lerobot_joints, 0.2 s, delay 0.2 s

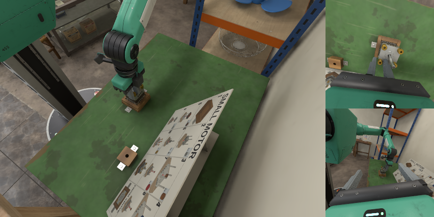R joints -26 48 44 133 -37 75 -82, 323 -309 329, 14 99 -7, 90 -10 42, 110. L joints 103 24 -120 109 -87 63 -95, 509 71 99, 1 0 -100, -5 100 0, 20. Torso joints 639. Base. Camera 795 -176 617, -27 42 -87, 84 54 0
{"right_j1.pos": -26.3, "right_j2.pos": 48.4, "right_j3.pos": 43.7, "right_j4.pos": 132.5, "right_j5.pos": -37.1, "right_j6.pos": 75.4, "right_j7.pos": -82.0, "right_grip.pos": 100, "left_j1.pos": 103.0, "left_j2.pos": 24.0, "left_j3.pos": -119.6, "left_j4.pos": 109.4, "left_j5.pos": -86.9, "left_j6.pos": 63.4, "left_j7.pos": -95.4, "left_grip.pos": 18, "t1.pos": 638.9, "forward.pos": 0.0, "left.pos": 0.0, "turn_left.pos": 0.0}

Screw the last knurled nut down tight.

{"right_j1.pos": -26.3, "right_j2.pos": 48.4, "right_j3.pos": 43.7, "right_j4.pos": 132.6, "right_j5.pos": -37.1, "right_j6.pos": 75.4, "right_j7.pos": -82.1, "right_grip.pos": 100, "left_j1.pos": 103.9, "left_j2.pos": 23.4, "left_j3.pos": -120.8, "left_j4.pos": 109.4, "left_j5.pos": -86.1, "left_j6.pos": 62.3, "left_j7.pos": -38.6, "left_grip.pos": 18, "t1.pos": 639.6, "forward.pos": -0.1, "left.pos": 0.0, "turn_left.pos": 0.0}
